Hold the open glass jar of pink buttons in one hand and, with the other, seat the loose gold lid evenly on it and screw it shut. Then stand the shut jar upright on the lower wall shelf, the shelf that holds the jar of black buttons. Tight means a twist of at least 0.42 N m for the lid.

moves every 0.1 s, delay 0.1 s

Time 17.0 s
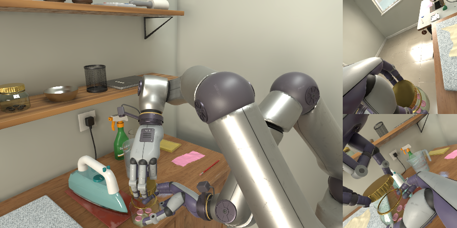C520 R483613383408536484483500598071t517506637i526594638m506594638r489528570 L481594382500600500506500600060t516488636i526412638m506412638r489472571

R500500500 Lt503467494m500518495
hold
L500501500
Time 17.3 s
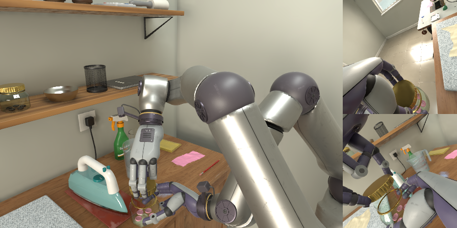C520 R483613383408536484483500598071t517506637i526594638m505594638r489528570 L481594382500600500506500600060t516488637i526412638m506412638r489472571

L501503499
L501505498
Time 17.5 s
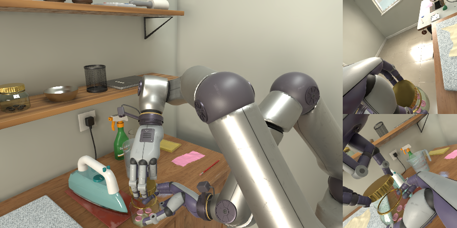C520 R483613383408536484483500598071t517506637i526594638m506594638r489528570 L481594382500600500506500600060t517488637i526412638m505412638r489472571

L500505498
L500504499
